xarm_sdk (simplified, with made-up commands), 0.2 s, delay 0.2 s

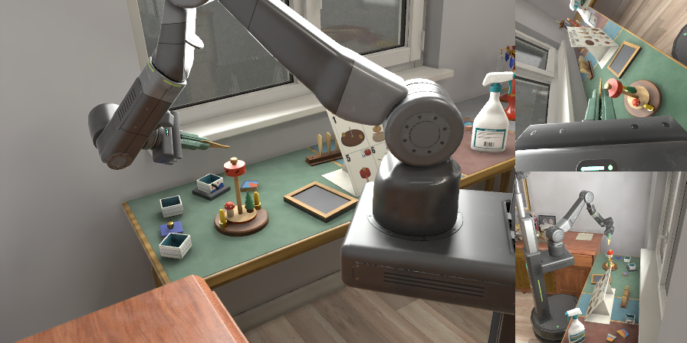R 537 -104 257, -49 -75 -45, -32 63 -71, 2. Base. Camera 30 753 645, 36 -83 -43, -93 -36 -9
arm.set_servo_cartesian([537.3, -104.2, 257.1, -122.2, -33.0, 165.9])
arm.set_gripper_position(14)
base.move(0.0, 0.0, 0.0)

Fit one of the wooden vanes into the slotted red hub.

arm.set_servo_cartesian([552.3, -61.9, 193.4, -108.8, -33.1, 169.8])
arm.set_gripper_position(1)
base.move(-0.1, 0.1, 0.0)
